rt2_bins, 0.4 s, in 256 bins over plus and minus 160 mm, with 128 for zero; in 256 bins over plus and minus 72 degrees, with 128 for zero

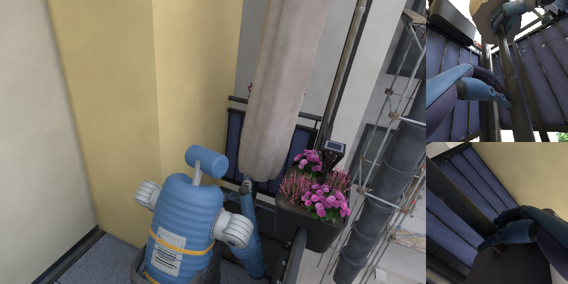R 867 -140 619, 87 -50 3, 50 87 -5, 42, tips 24 11 146, 26 68 143, 6 68 143, -10 69 137. L 867 -53 300, -8 -98 -18, -40 20 -89, 33, tips 14 -17 144, 23 -66 144, 4 -64 144, -10 -54 138. Camera -753 -480 1863, 78 35 -52, 44 -90 6

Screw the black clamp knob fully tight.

0 128 128 128 128 128 128 195 128 128 128 128 128 128 128 128 128 128 128 128 129 129 128 127 117 127 216 126 128 128 128 128 128 128 128 128 128 128 128
